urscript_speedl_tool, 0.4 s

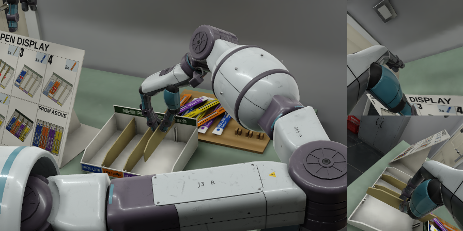R -72 738 1183, -8 100 1, -92 -8 39, 0, tips 22 47 152, 30 65 155, 6 66 154. L -421 531 1417, 0 100 0, -9 0 -100, 119, tips 22 14 152, 30 -130 154, 6 -130 154. Base. Camera 852, -3 52 86, 100 5 0

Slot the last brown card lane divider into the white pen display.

speedl(in_tool([0.000, -0.001, 0.020, 0.00, 0.00, 0.00]), a=5) # right
rq_move(255) # right
set_thumb([0.000, 0.000, 0.000]) # right
set_index([0.000, 0.000, 0.000]) # right
set_middle([0.000, 0.000, 0.000]) # right
speedl(in_tool([0.000, 0.000, 0.000, 0.00, 0.00, 0.00]), a=5) # left
rq_move(0) # left
set_thumb([0.000, 0.000, 0.000]) # left
set_index([0.000, 0.000, 0.000]) # left
set_middle([0.000, 0.000, 0.000]) # left
set_base([0.000, 0.000, 0.000])
